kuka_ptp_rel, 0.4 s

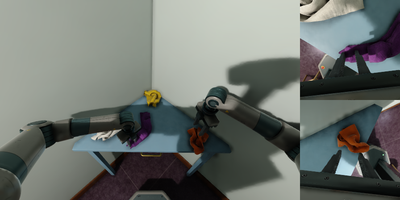R joints 39 47 -52 118 -121 100 -46, 491 -276 943, 0 0 -100, -98 -21 0, 58. L joints 48 31 -85 106 -130 84 -62, 464 112 814, 0 0 -100, 67 -74 0, 33. Torso joints 875. Base. Head 0 49. Camera 133 -1 1597, 66 0 -75, 0 -100 0

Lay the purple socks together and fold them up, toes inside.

L: PTP_REL {A1 0.07, A2 -0.19, A3 0.04, A4 -0.29, A5 -0.02, A6 -0.13, A7 -0.12}
L: GRIP(20.4)
